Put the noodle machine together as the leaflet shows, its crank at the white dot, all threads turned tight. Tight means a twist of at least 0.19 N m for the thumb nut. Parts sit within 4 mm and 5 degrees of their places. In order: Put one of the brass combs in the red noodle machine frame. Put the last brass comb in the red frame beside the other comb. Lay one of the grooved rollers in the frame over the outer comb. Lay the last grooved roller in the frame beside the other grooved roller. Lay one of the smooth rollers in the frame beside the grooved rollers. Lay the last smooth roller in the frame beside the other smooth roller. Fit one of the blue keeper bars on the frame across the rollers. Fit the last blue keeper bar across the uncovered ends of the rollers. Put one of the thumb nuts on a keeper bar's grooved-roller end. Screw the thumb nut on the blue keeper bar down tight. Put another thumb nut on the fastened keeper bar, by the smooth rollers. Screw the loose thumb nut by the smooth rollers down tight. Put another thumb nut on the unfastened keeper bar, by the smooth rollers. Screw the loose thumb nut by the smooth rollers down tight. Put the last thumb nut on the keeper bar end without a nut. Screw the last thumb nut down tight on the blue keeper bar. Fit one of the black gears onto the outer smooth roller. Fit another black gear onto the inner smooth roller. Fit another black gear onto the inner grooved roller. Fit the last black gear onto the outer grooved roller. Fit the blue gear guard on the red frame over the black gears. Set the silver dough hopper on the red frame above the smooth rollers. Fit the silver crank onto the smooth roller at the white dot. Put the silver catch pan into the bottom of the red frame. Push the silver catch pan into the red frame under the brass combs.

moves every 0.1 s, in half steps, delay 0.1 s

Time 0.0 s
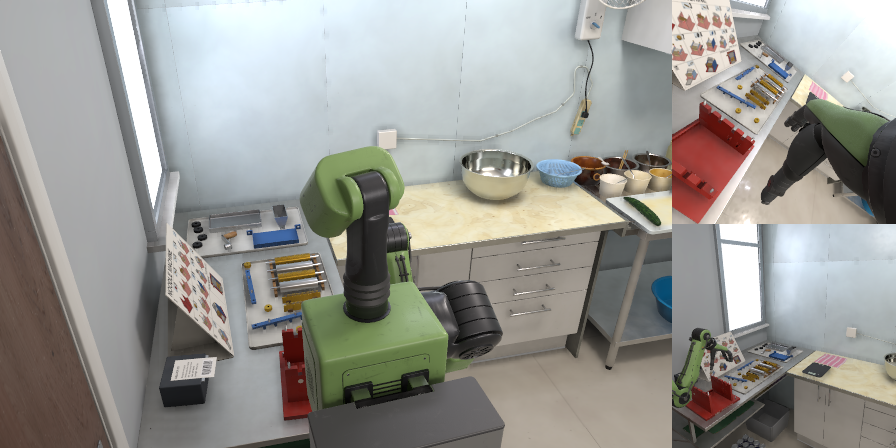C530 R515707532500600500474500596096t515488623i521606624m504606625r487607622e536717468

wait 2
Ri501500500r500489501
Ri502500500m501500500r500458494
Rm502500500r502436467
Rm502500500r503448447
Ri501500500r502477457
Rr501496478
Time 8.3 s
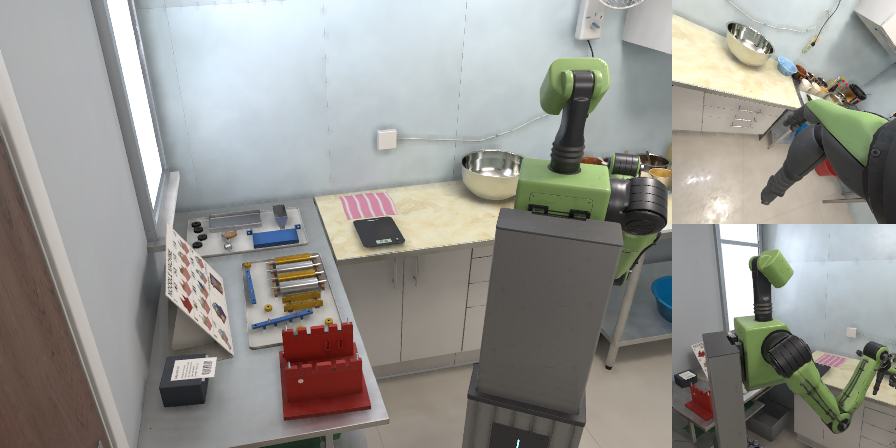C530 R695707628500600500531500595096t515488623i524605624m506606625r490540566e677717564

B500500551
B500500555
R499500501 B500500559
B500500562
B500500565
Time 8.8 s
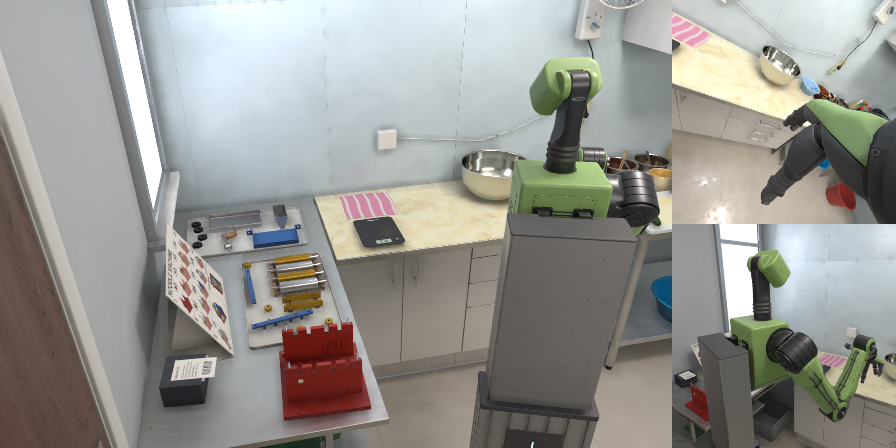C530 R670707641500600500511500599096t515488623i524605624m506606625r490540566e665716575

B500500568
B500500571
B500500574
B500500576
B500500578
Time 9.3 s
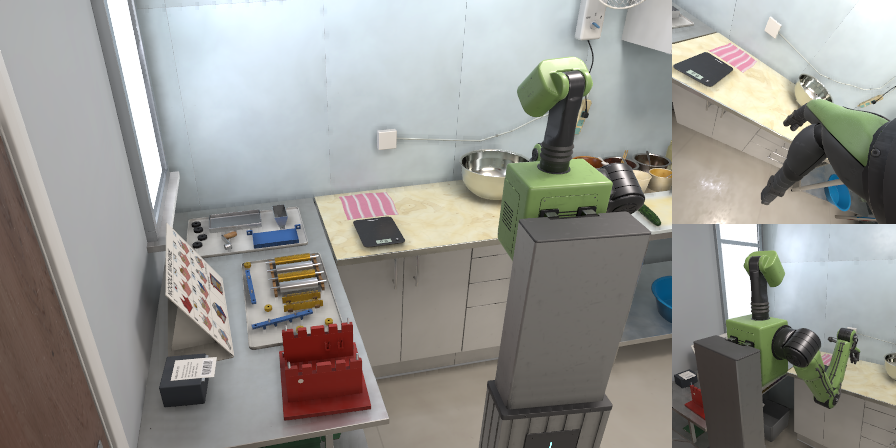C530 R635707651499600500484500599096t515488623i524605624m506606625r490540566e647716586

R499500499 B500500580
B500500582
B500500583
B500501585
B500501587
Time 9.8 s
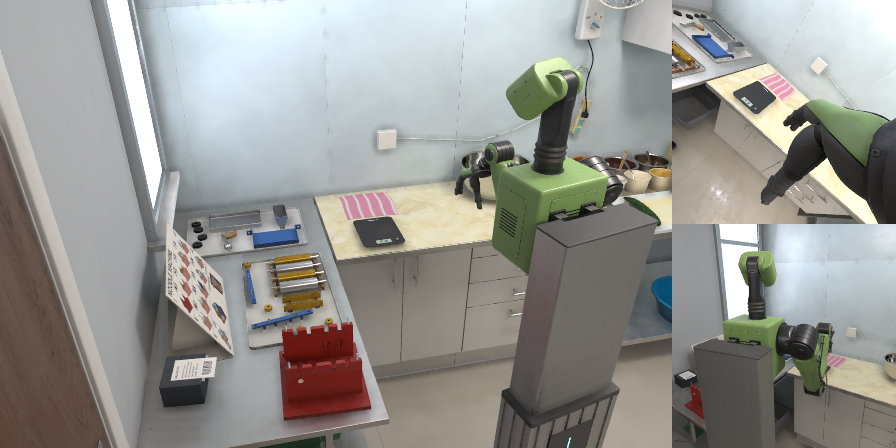C530 R593707649499600500455500589096t515488623i524605624m506606625r490540566e624717592

B499501587
B499501588
B500501588
B500501588
R497500500 B500501588
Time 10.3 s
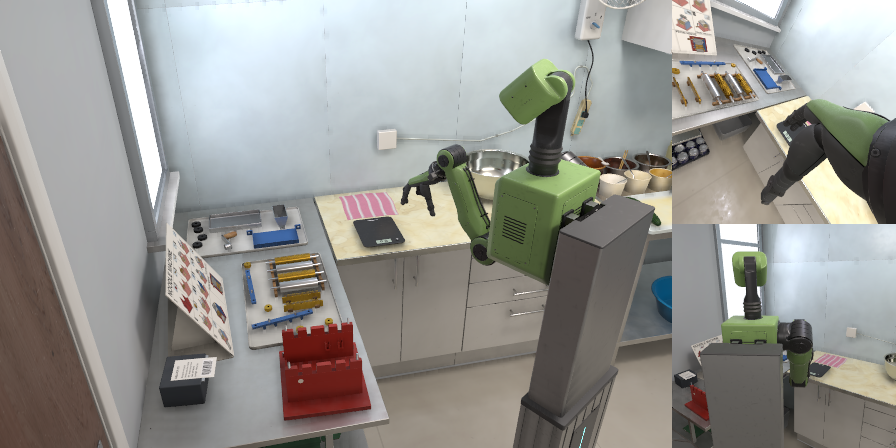C530 R551707634500600500428500570096t515488623i524605624m506606625r490540566e598717589

B500501587
B500501587
B499501586
B499501585
B500501583
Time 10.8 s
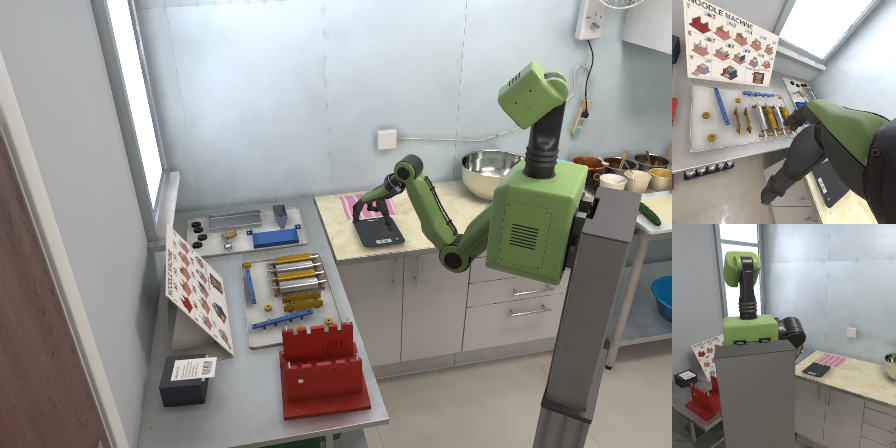C530 R515707606500600499410500543096t515488623i524605624m506606625r490540566e575716579

B500501582
B499501579
B499501577
B499501575
B499501573
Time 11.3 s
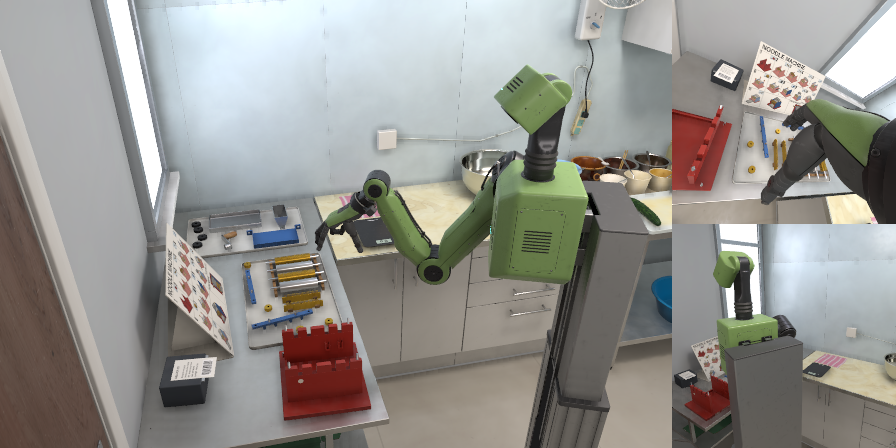C530 R493707572500600499401500514096t515488623i524605624m506606625r490540566e558716564

B500501570
B500501567
R500500500 B499501563
B499501560
B499501558
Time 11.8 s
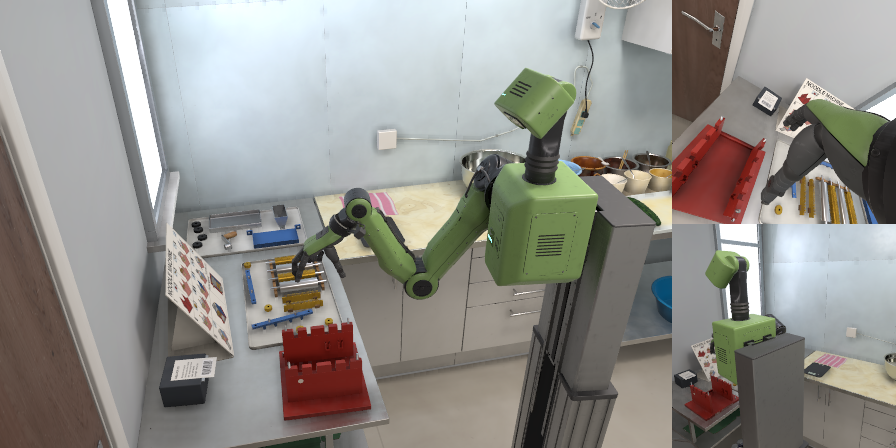C530 R482707538500600500401500489096t515488623i524605624m506606625r490540566e548716548

B499501553
B499501549
B500501546
B500501542
B499501537
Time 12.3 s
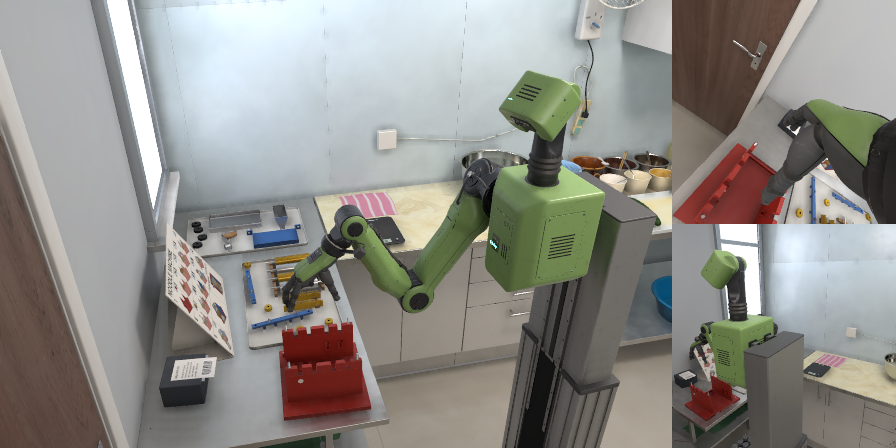C530 R480707512500600499405500470096t515488623i524605624m506606625r490540566e543716534

B499501532
B499501529
R501500501 B500501525
B500501520
B500501515
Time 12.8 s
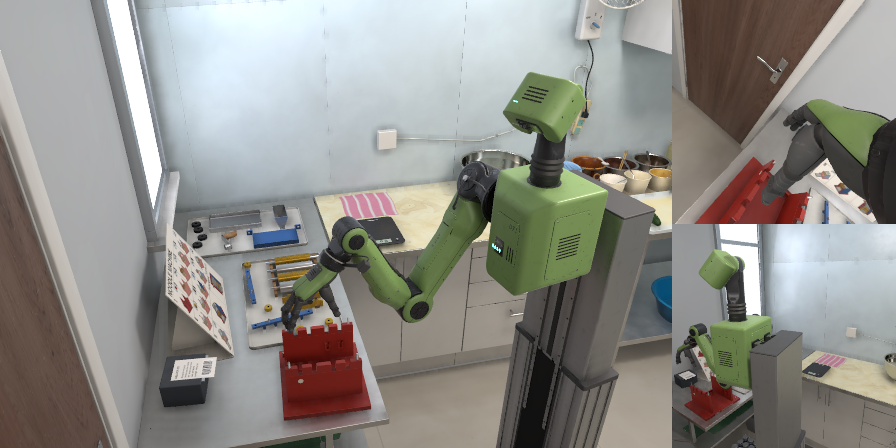C530 R481707497500600500408500460096t515488623i524605624m506606625r490540566e541717527

B499501510
R501498501 B499501506
hold
hold
hold
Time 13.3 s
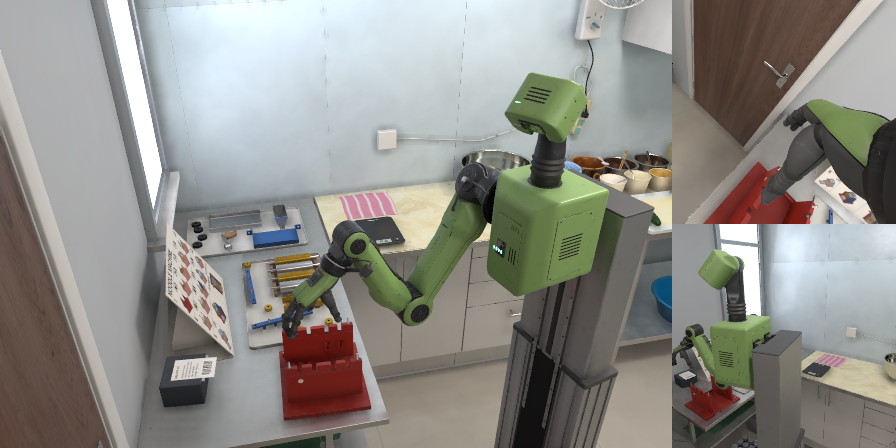C530 R482706494500600500410500457096t515488623i524605624m506606625r490540566e541717525

R489512518501510499500t500502501i500496501m500498500 B500500500
R479526539503520494500t500510501i500486501m500489500
R472538561505532490500t500511501i500486501m500488500
R468548580508540488500t500513501i500489500m500488500
R467554591509544489500t500512500i500490500m500488500
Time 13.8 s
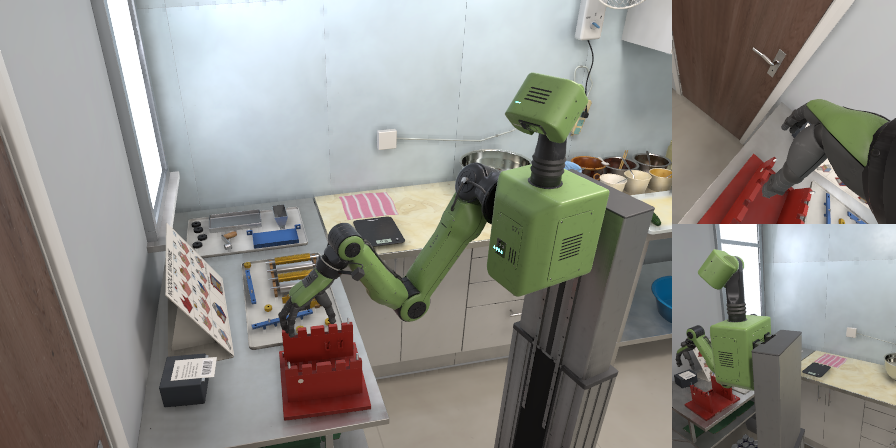C530 R478713503505600502403506474081t515498624i524592626m506596625r490540566e539718536

R468554595509546489500t500512500i500489500m500488500
R471554598510548490500t500512500i500489500m500488500
R474552601509548492500t500512500i500489500m500488500
R477550604509548495500t500510500i500488500m500488500
R478548605510548496500t500509500i500487500m500488500
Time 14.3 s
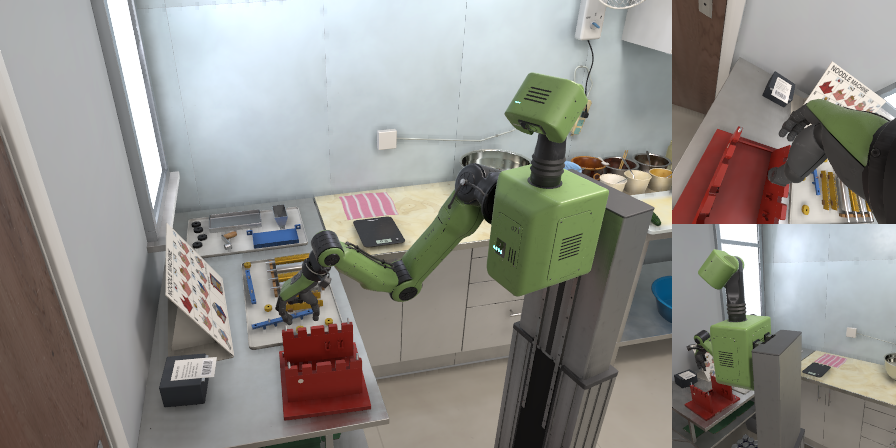C530 R470727529517598505403516519046t515516625i524576626m506577625r490540566e538717557

R479546607510548499500t500509500m500488500
R482544607510548502500t500510500i500493500m500495500
R485542607510546505500t500509500m500494500
R486542608508546506500t500508498i499493498m500495498r500500499
R489542609510546507500t500502500i500499500m500497500r500500499
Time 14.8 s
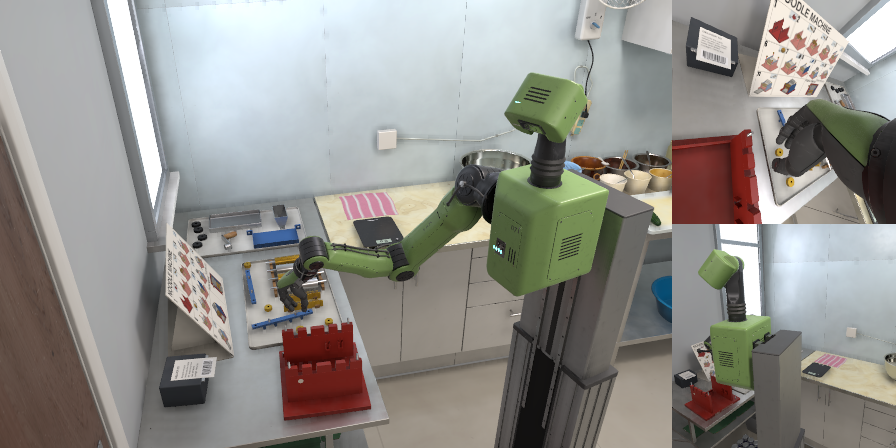C530 R465740557519598505421512560019t515529625i524563626m506564626r490540566e539713573

R492540609510546510500t501508498i500496499m500496499
R495538609510544510500t501517494i499493497m500493497r500500497
R498538609509544513500t500499500i500502500m500501500r500500501
R501540609509542516500
R503542606508540517500
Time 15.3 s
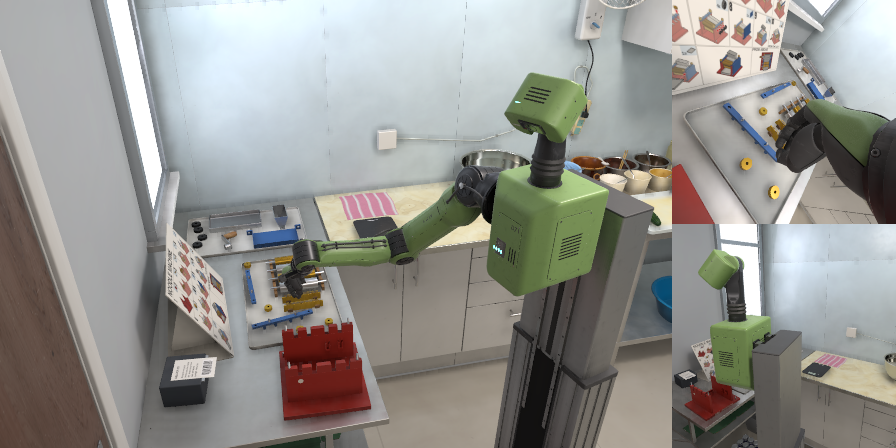C530 R463751587512599506453500588005t516539622i523558624m506559624r490540565e541708585

R504544598507536516500
R506548585505530514500
R505546555501520510500
R505540528498510507500
R501522510
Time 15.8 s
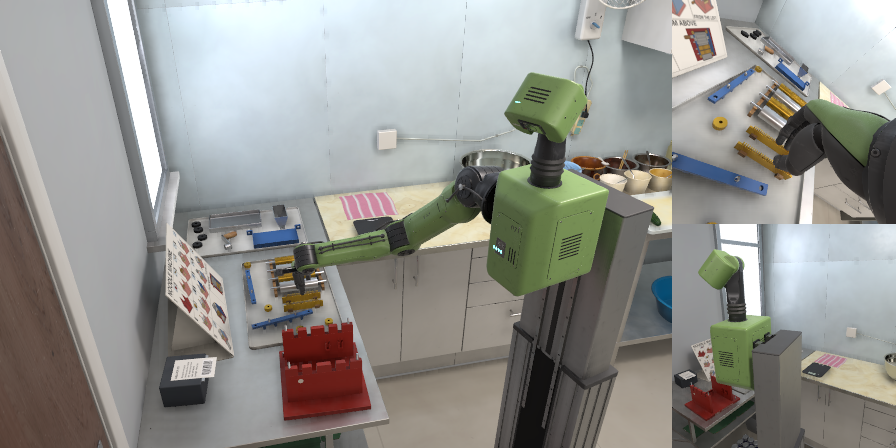C530 R463764608502600507479494598016t515532624i523562625m506562625r490540566e542706588

hold
R501500499
hold
hold
R500498500
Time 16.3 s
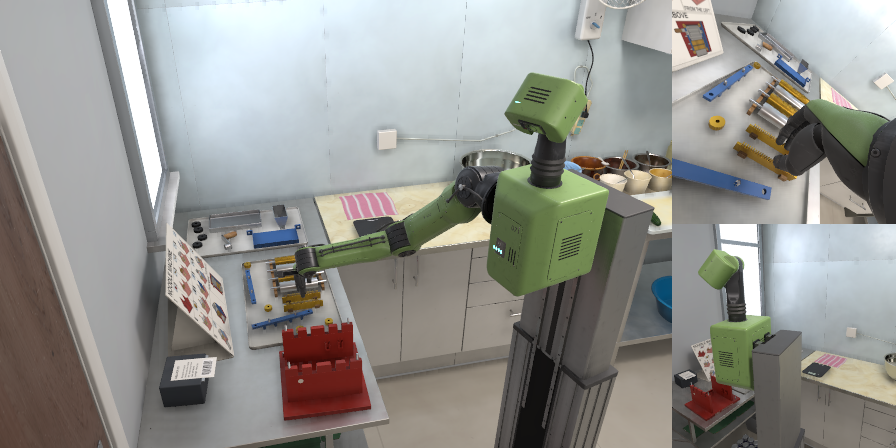C530 R463766609501600507479494598016t515531624i523562625m506562625r490540566e542707588

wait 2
R501518499497500500500
R501538499494500500500
R501542499494500500500
R500536500496500501500
R500534500496500501500
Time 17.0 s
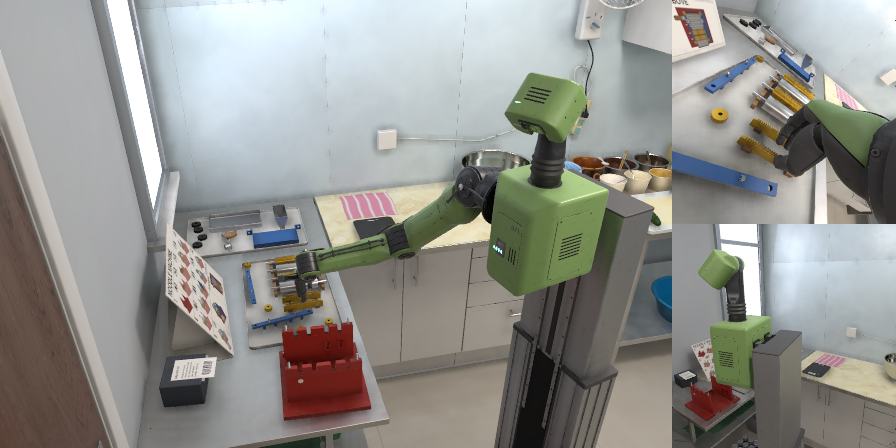C530 R464773609501600503479497598016t515531624i523562625m506562625r490540566e541708586

R500530500496500501500
R500518500
hold
R500500500
Rt500503500i500497500m500497500
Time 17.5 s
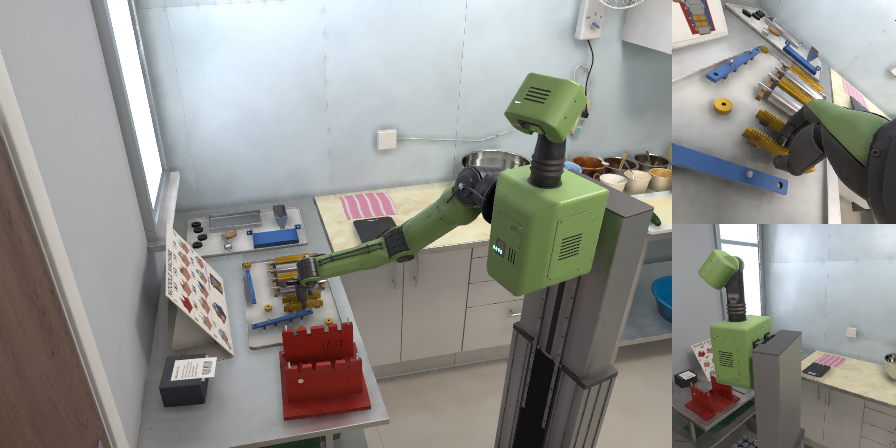C530 R464778609500600501479499598016t515531624i523562625m506562625r490540566e541708584

Ri500496500m500496500
Rt500504500i500496500m500496500
Ri500495500m500496500
Rt500503500i500495500m500496500
Rt500503500i500495500m500496500
Ri500495500m500496500
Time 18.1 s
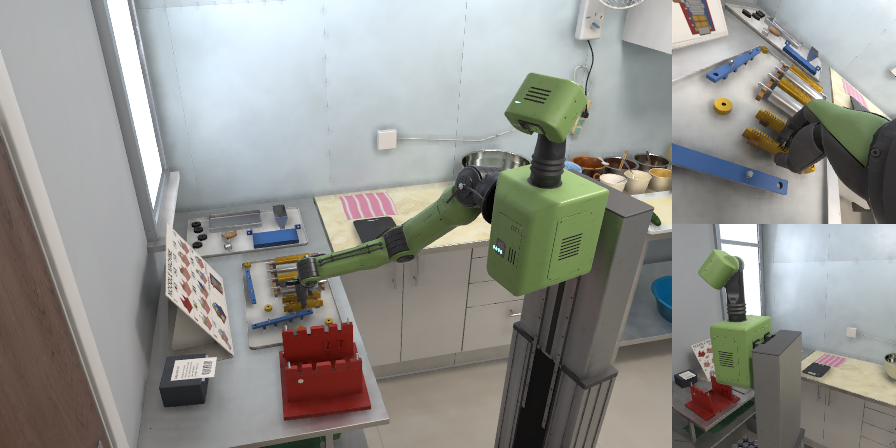C530 R464778609500600501479499598004t515536624i524555625m506556625r490540566e541708584

Rt500503500i500496500m500496500
Rt500501499i500499499m500500499
Rt500506498i499497498m500499498r500500498
Rt501510496i498495497m500497497r500500497
Rt501510497m500496498
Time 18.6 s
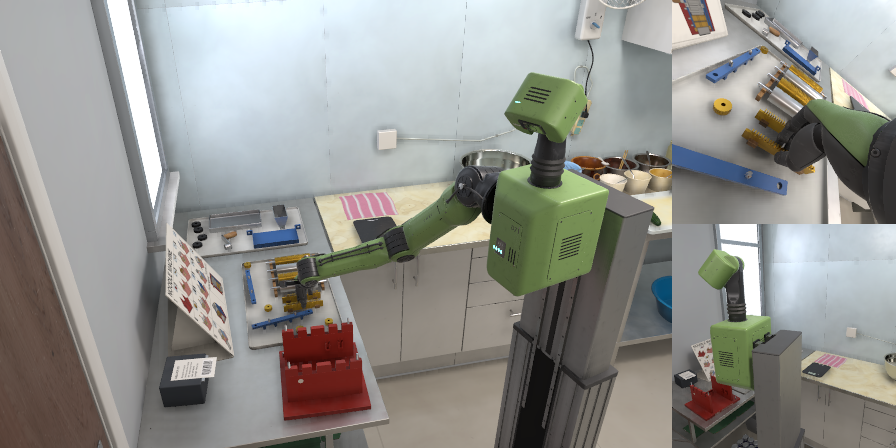C530 R464778609500600501479499598001t515538624i524553625m506554624r490540565e541708584

Rr500500497
Rr500500497
hold
Rr500500497
hold
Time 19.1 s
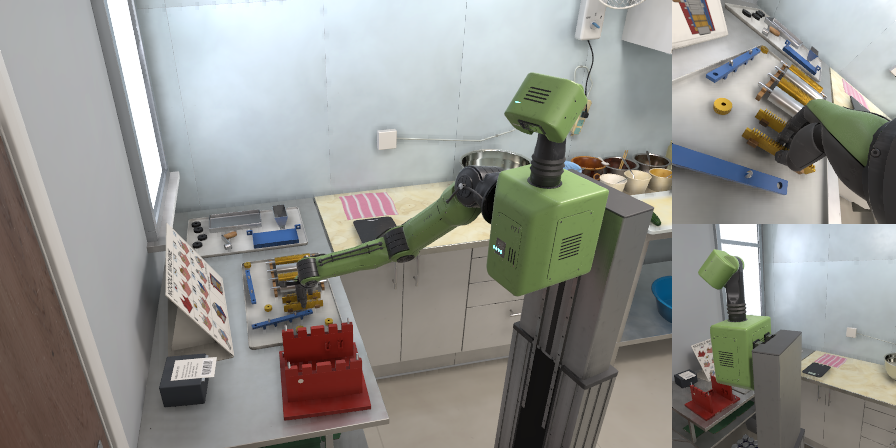C530 R464778609500600501479499598000t515539624i523553625m506554624r490540561e541708584

R500496500r500501497
R499482499503500500500
R499464496506498500500
R495450486506496500500r500501498
R491440470504490499500
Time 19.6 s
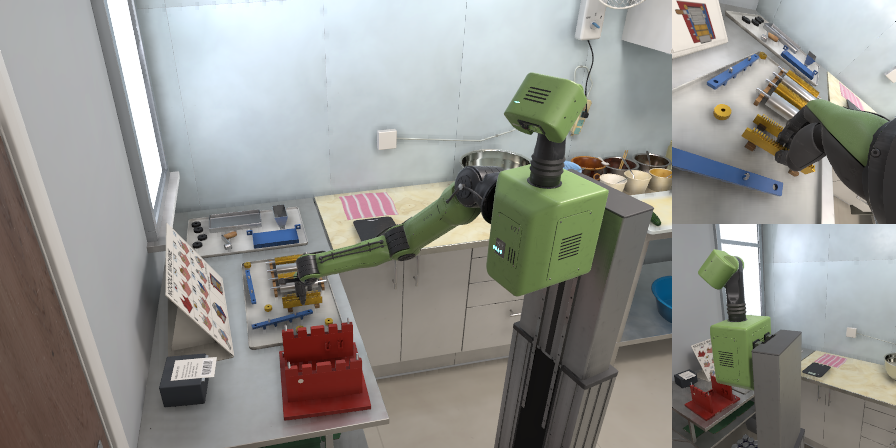C530 R463772608500600504478497597000t515539624i523553625m506554624r490541557e542708586

R481436441501478501500
R475438417497468503500
R474444401496464504500
R477450396494462505500
R480454393493462507500
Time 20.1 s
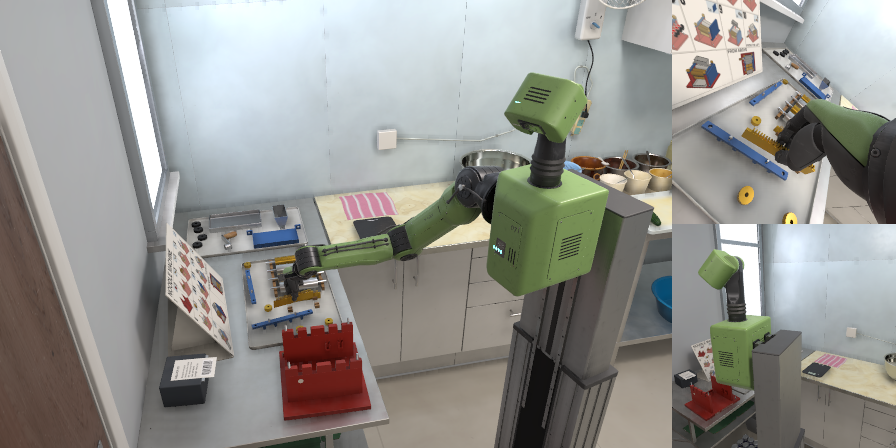C530 R457756586496600501452497587000t515539624i523553625m506554624r490542556e543709585

R483454390493462507500
R485452391491460508500
R488452391493460510500
R492450389492462512500
R495446392492462512500
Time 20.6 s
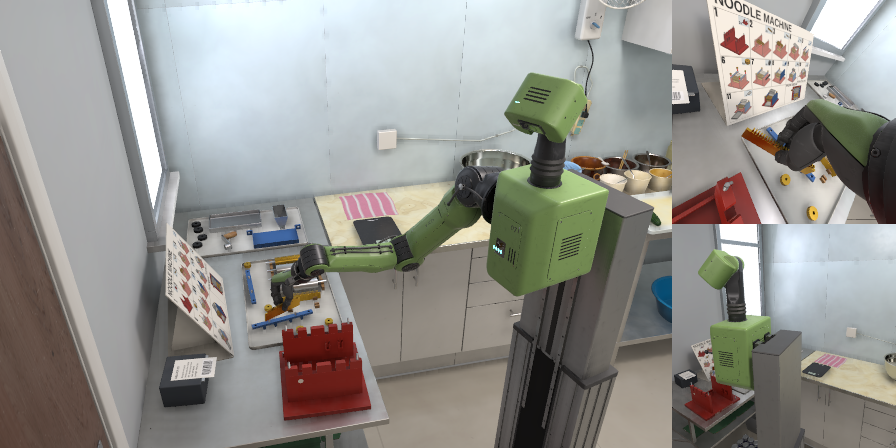C530 R453743557489599492424496565000t515539624i523553625m506554624r490542556e543714577

R497444394495460513500
R499444394497460514500
R505444394497460514500
R511448394501458513500
R521466390507452504500
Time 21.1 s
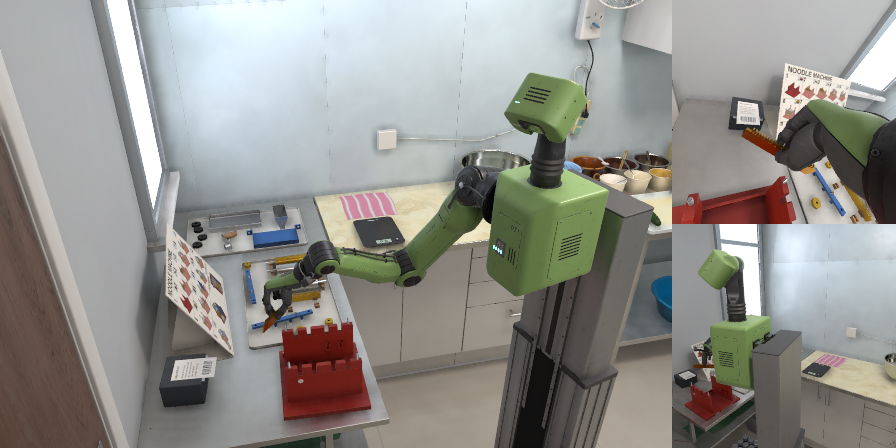C530 R454727529481597485406487532000t515539624i523553625m506554624r490542556e543718564

R531488389514448495500
R537508402522446488500
R540520419527446485500
R536520445523456487500
R527510464516470491500
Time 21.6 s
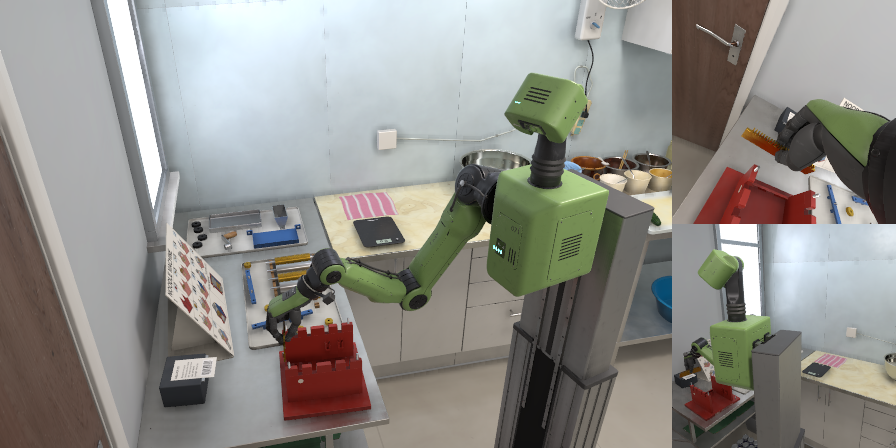C530 R463729507495600498401495484000t515539624i523553625m506554624r490542556e544721543

R515504481507484496500
hold
hold
R500500500500500500500
B499500499
B490500496
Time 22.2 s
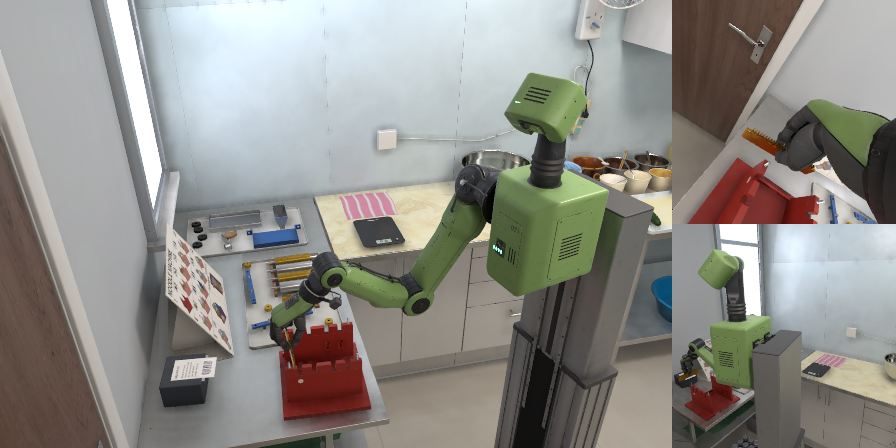C530 R465730505497600501403497476000t515539624i523553625m506554624r490542556e544721541

B475500489
B461501483
B453501479
B453501480
B462500484
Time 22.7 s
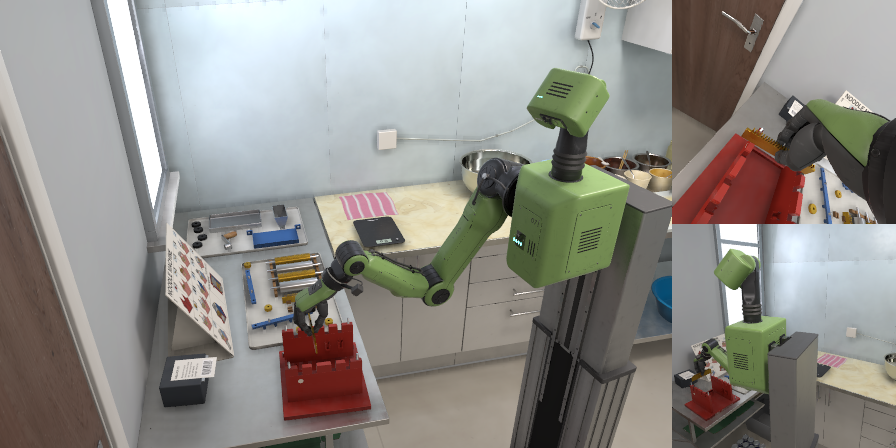C530 R484729523496600501402497483000t515539624i523553625m506554624r490542556e564721553

B478500491
hold
hold
hold
hold
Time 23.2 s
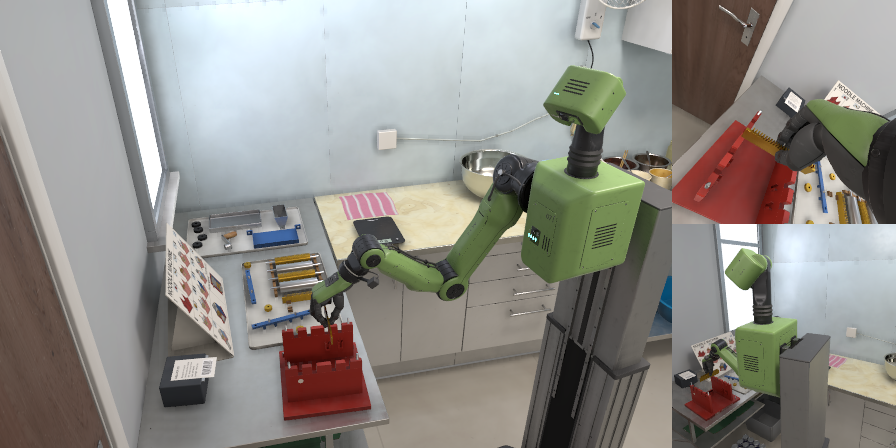C530 R487730526497600502401497484000t515539624i523553625m506554624r490542556e570721556

hold
hold
hold
hold
R500520503
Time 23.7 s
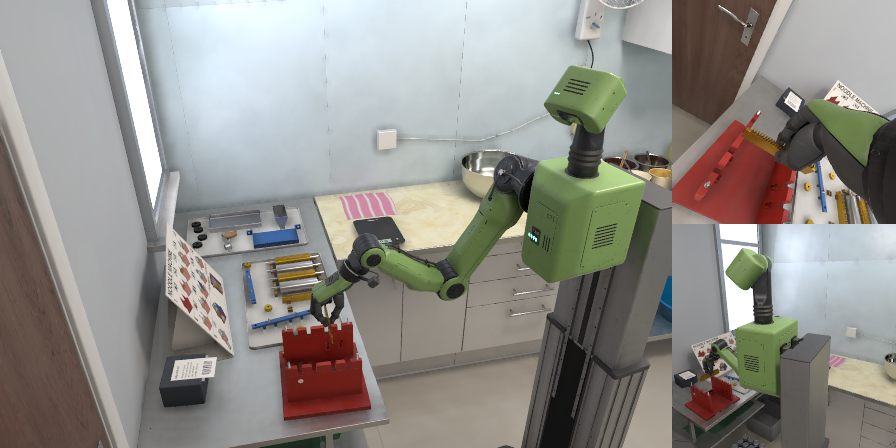C530 R488730527497600502401497484000t515539624i523553625m506554624r490542556e570721556

R503542509501502499500
R502560511500502497500
R498566510
R498560507499502499500
R500546503
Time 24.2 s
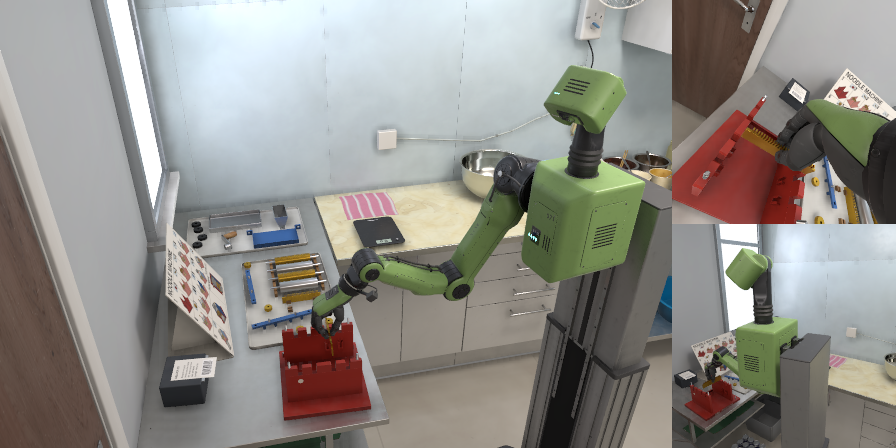C530 R488745529499600502401499486000t515539624i523553625m506554624r490542556e575724559

R500524500
hold
hold
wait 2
R501506499
R501514499500500497500
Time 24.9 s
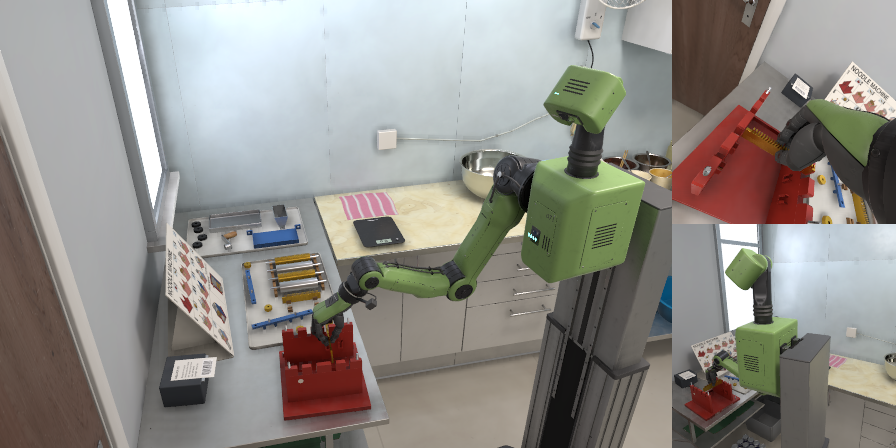C530 R488749529499600501401499486000t515539624i523553625m506554624r490542556e577724560

R501518499
R500520500
R500528500
R500530500
R500530500500500500500
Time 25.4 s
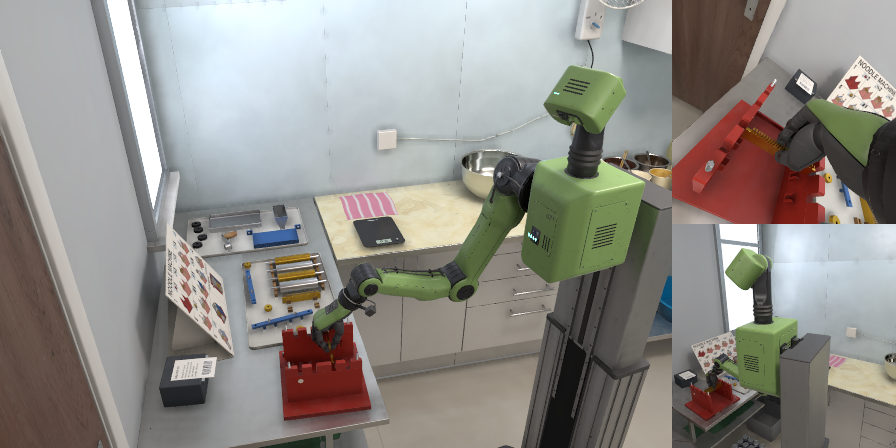C530 R488755529500600501401500486000t515539624i523553625m506554624r490542556e578725560

R500526500
R500524500500500500500
R500522500
R501522501
R500518500500500500500
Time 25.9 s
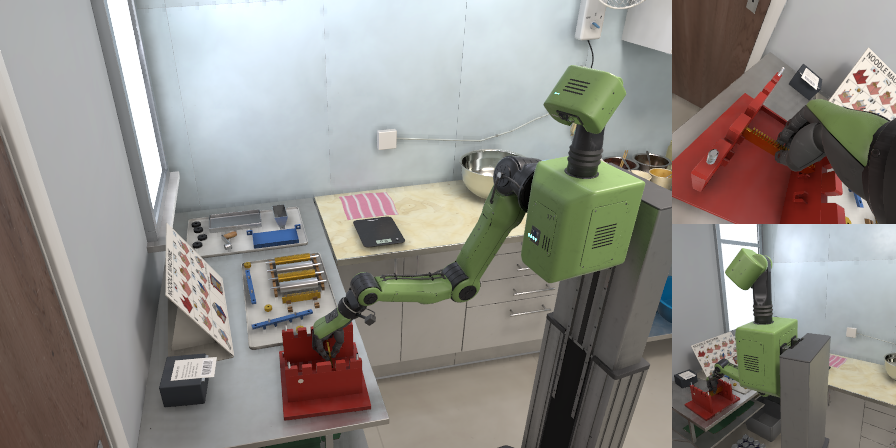C530 R488762529500600501401500486000t515539624i523553625m506554624r490542556e579725560

R501512499
hold
hold
Rt501507498i500497499m499497499r500501500
R500500500t500502500i500499500m500499500
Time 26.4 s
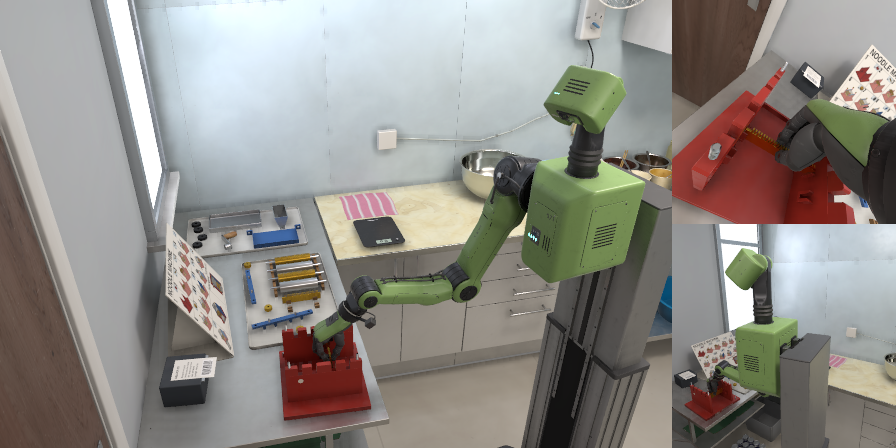C530 R488764529501600501401501486000t515539624i523553625m506554624r490542556e580725560

Rt500499500i500501500m500501500r500499500
Rt500498500i499502500m500502500r500499500
Rt500497500i500503500m500504500
Rt500497500i500504500m500504500
Ri500505500m500504500r500500501
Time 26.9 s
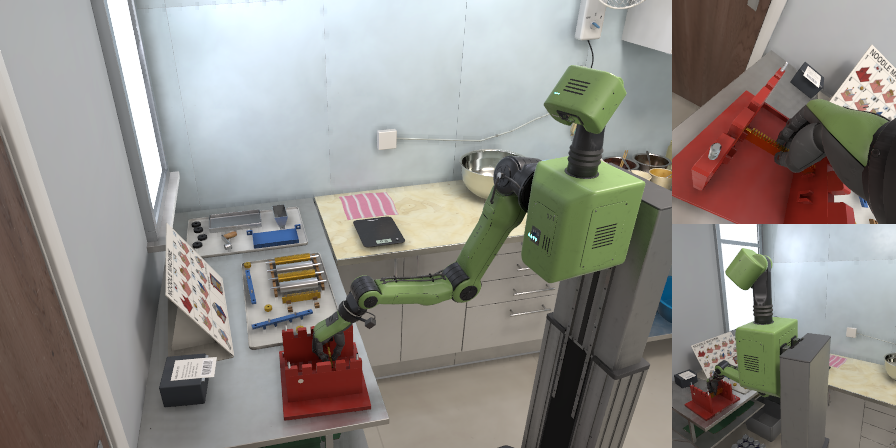C530 R488764529501600501401501486007t515535624i523557625m506558625r490542556e579725560

Ri500504500r500499504
Rt500499500m500502500r500499505
Rt500498500r500498506
R500496500r500499506
R500482500m500501501
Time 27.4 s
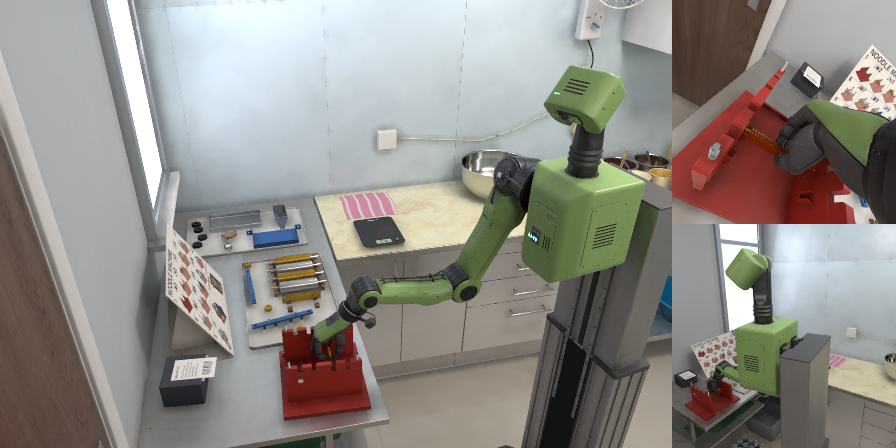C530 R488764529501600501401501486013t515533624i523561625m506561625r490540563e579725560

R500466500t500498501i500502500m500502501
R500454500500502500500
R497446506500504500500t500499500r500500501
R489432524500512503500
R480424549497524503500
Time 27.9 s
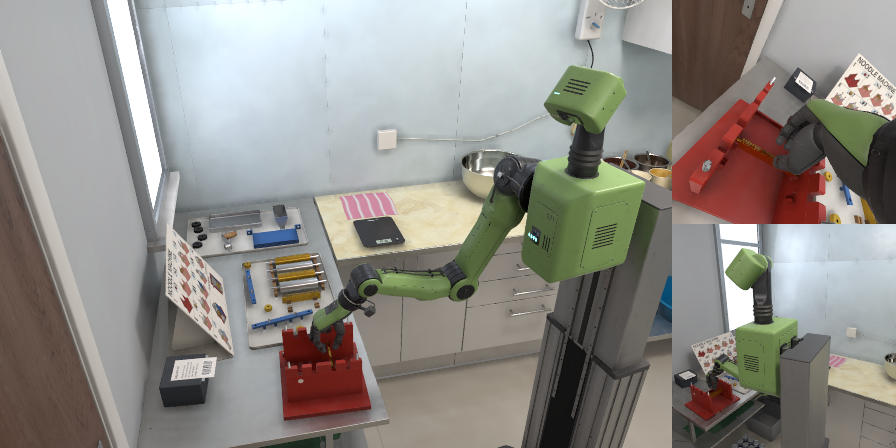C530 R487750531499600501400499490016t515531624i523563625m506563626r490540566e576724561

R476440580496538501500
R475466602497548500500
R479496615499552496500
R486518620499552493500
R494532620502552493500
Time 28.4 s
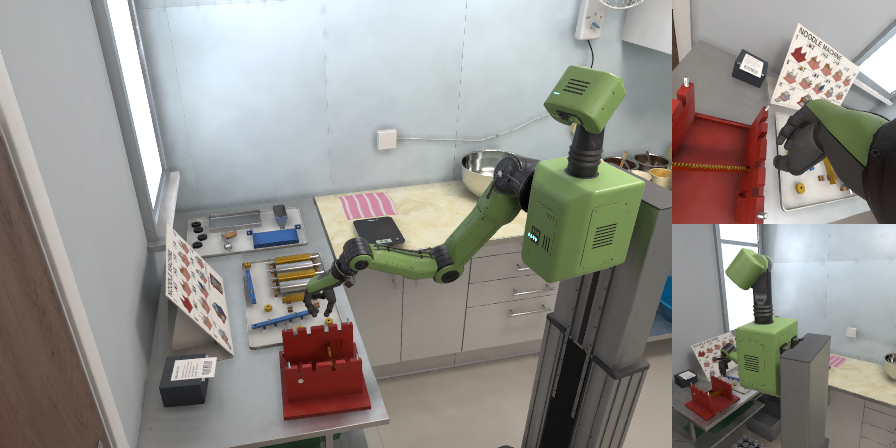C530 R481744557501600498406501533017t515531624i523563625m506563626r490540566e570718577

R500538617503550492500
R503538618503548494500
R507540619504548496500
R512540618506548497500
R516538617506546500500
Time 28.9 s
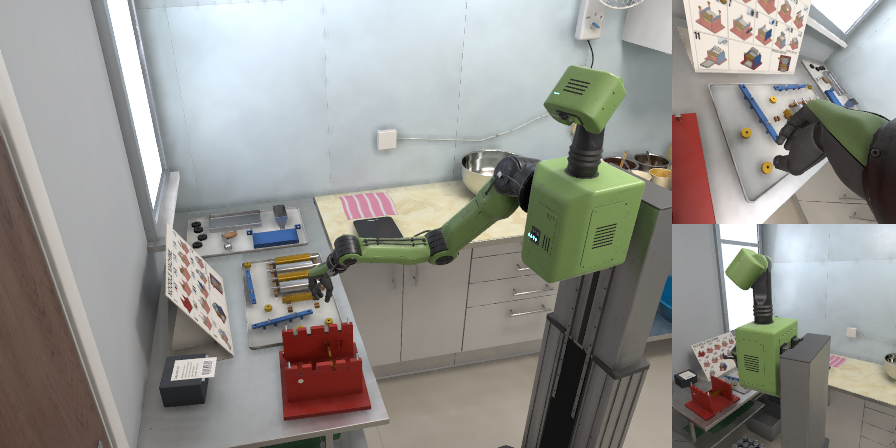C530 R483755589506600499430505572017t515531624i523563625m506563626r490540566e569713591

R519534617506546503500
R523532615507546504500
R526528613507544504500
R525524603507540504500
R523518583505532506500
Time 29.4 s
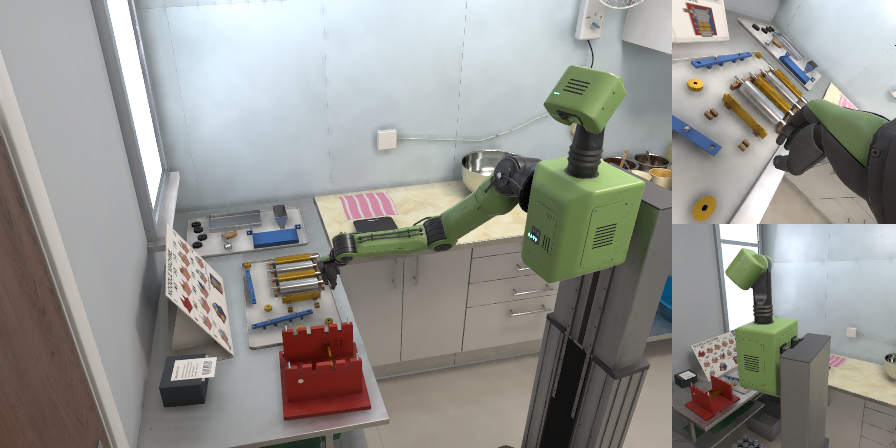C530 R488764619503600503465498594017t515531624i523563625m506563626r490540566e570708600

R518512560505524506500
R512504530
R507500510
R501498501
R500498500500500500500
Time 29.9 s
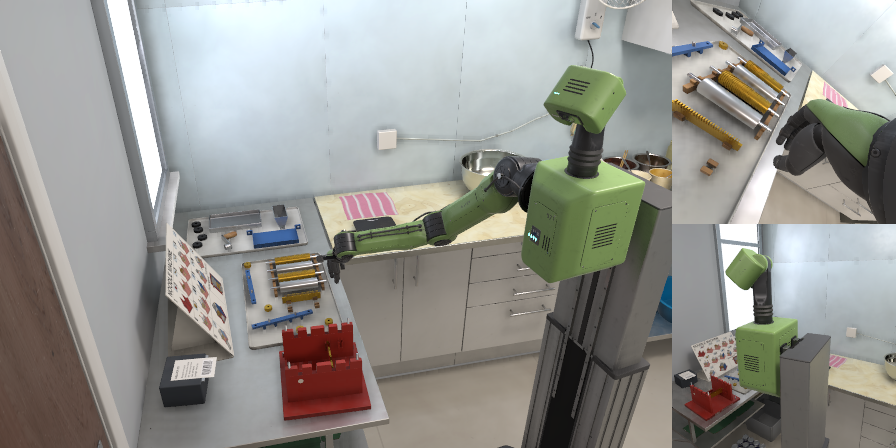C530 R490766627500600505476496597017t515531624i523563625m506563626r490540566e570707603

B501500500
B509500499
B523500497
B538500496
B549500497
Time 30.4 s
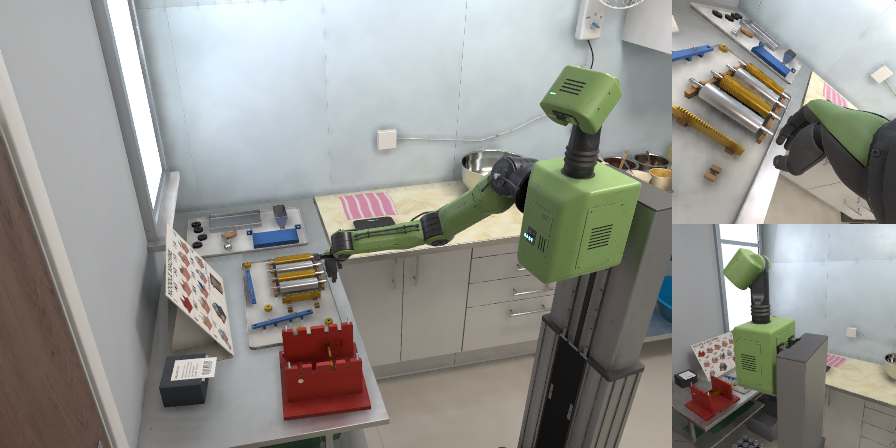C530 R484765626500600505477496597017t515531624i523563625m506563626r490540566e563707600

B554500496
B552500495
B544500494
B532500496
B515500498
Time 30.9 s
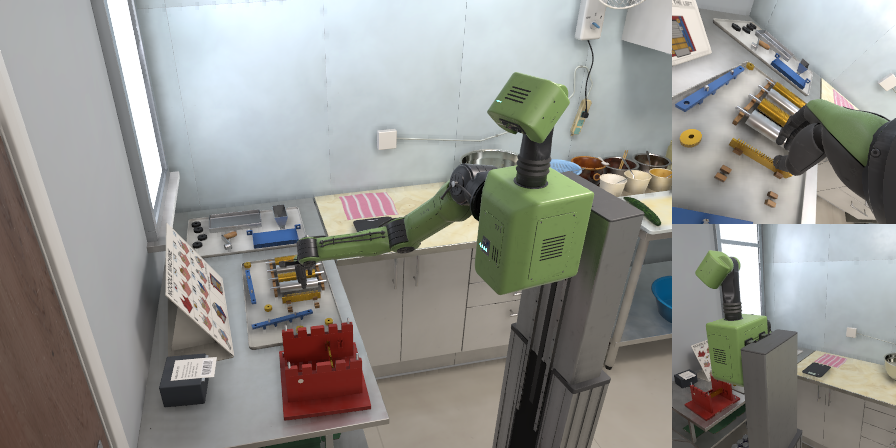C530 R461766620501600505479495598017t515531624i523563625m506563626r490540566e541707593

hold
hold
hold
hold
hold
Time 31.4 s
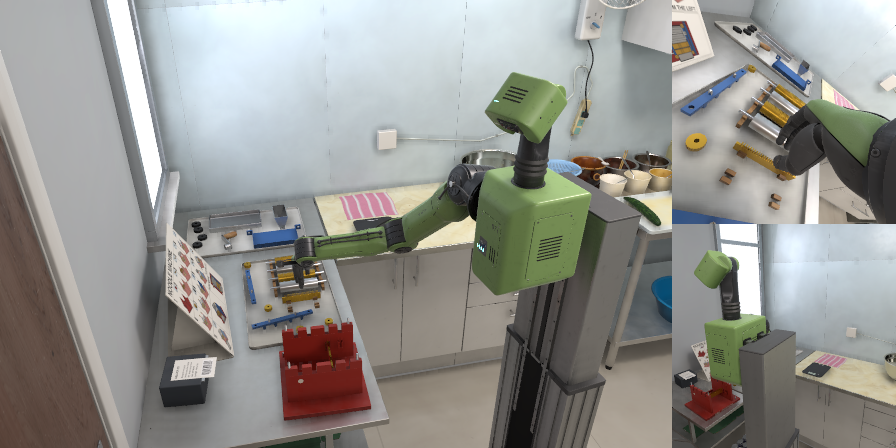C530 R461765620501600505479496598017t515531624i523563625m506563626r490540566e540707593

hold
hold
hold
hold
R500502500
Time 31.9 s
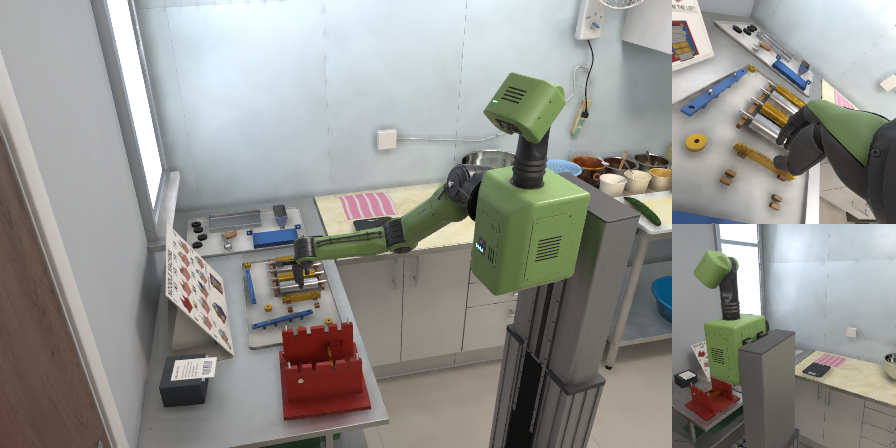C530 R461766620501600505479495598017t515531624i523563625m506563626r490540566e540707593

hold
hold
hold
R501518499497500500500
R501536499494500500500
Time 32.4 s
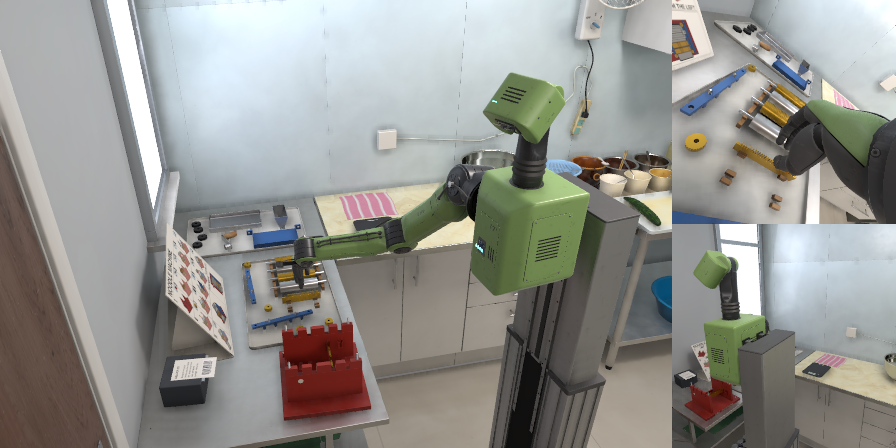C530 R461767620501600504479496598017t515531624i523563625m506563626r490540566e540707593

R500542497494500500500
R499538499494500503500
R500534500
R501528501496500501500
R500518500
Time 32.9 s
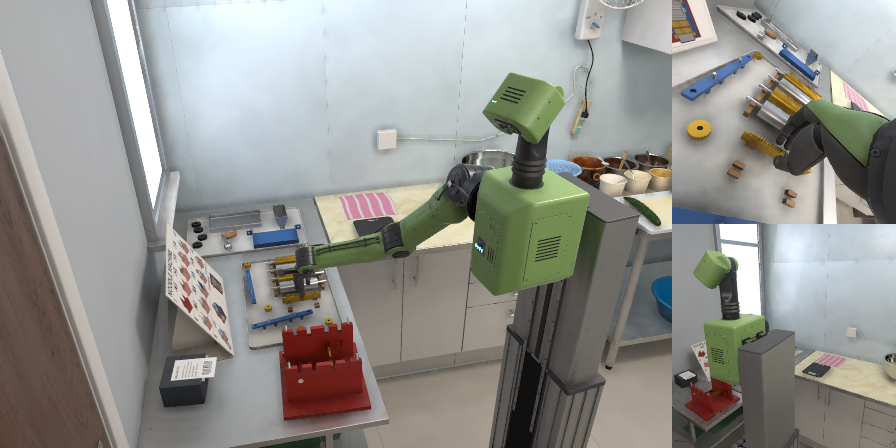C530 R461777620500600499479501598017t515531624i523563625m506563626r490540566e539709589

hold
hold
Rt500504500i500496500m500495500
Ri500495500m500494500
Rt500504500i500495500
Rt500504500i500495500m500494499
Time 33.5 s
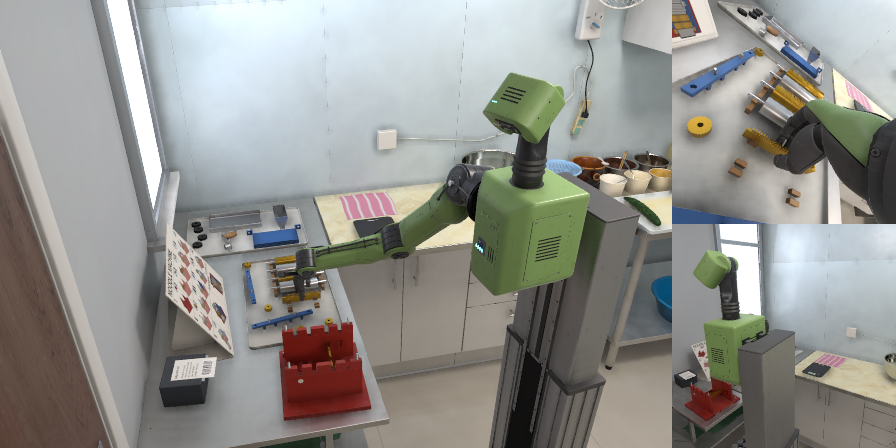C530 R461778620500600499479501598009t515534624i523559625m506558626r490540566e538709589

Ri500495500m500494500
Rt500504500i500495500m500495500
Rt500502500i500495500m500500499
Rt500504499i500499499m500498498
Rt501508497i499497498m500496497r500501498
